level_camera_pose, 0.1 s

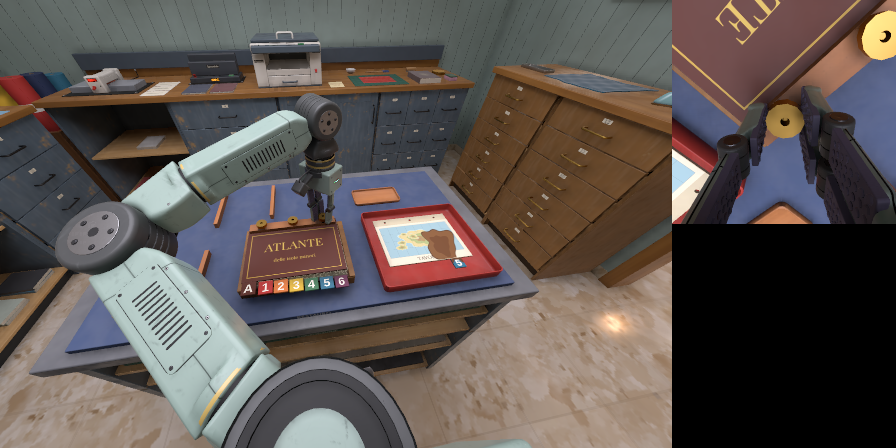R -34 400 435, 0 100 0, -82 0 57, 24. Base. Camera 1351, 0 71 71, 100 0 0
R491600359500600500418500557024 B500500500

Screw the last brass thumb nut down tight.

R491600359500600500417500557034
